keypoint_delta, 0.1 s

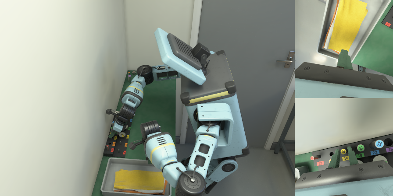R -214 1092 1092, -49 87 5, 10 0 100, 25. L 10 996 815, 0 100 0, -8 0 100, 0. Base. Camera 1148, 0 60 80, 100 0 0

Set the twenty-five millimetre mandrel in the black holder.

R500484501 L500500500 B500500500
